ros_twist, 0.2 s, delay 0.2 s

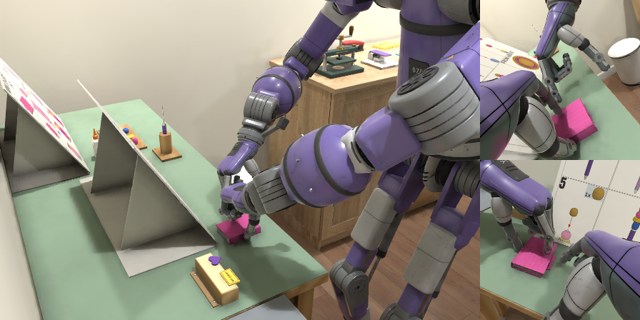R 381 -144 806, -2 38 -93, 100 4 0, 62, tips 15 -6 124, 19 99 126, 6 43 74, -10 40 66. L 433 -72 806, 1 -21 -98, -5 98 -21, 26, tips 15 -18 125, 15 -75 126, 6 -43 74, -10 -40 65. Base. Camera 821 623 1385, -43 -77 -47, -87 49 -1

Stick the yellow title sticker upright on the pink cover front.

right_twist: {linear: {x: -0.043, y: -0.213, z: 0.112}, angular: {x: 0.00, y: 0.00, z: 0.00}}
right_gripper: {position: 0.062}
right_thumb: {thumb_x: 0.000, thumb_y: 0.000, thumb_z: 0.000}
right_index: {index_x: 0.000, index_y: 0.000, index_z: 0.000}
right_middle: {middle_x: 0.000, middle_y: 0.000, middle_z: 0.000}
right_ring: {ring_x: 0.000, ring_y: 0.000, ring_z: 0.000}
left_twist: {linear: {x: -0.004, y: 0.045, z: 0.037}, angular: {x: -0.60, y: -0.03, z: -0.02}}
left_gripper: {position: 0.029}
left_thumb: {thumb_x: 0.000, thumb_y: 0.000, thumb_z: 0.000}
left_index: {index_x: 0.000, index_y: 0.000, index_z: 0.000}
left_middle: {middle_x: 0.000, middle_y: 0.000, middle_z: 0.000}
left_ring: {ring_x: 0.000, ring_y: 0.000, ring_z: 0.000}
cmd_vel: {linear: {x: 0.000, y: 0.000}, angular: {z: 0.00}}
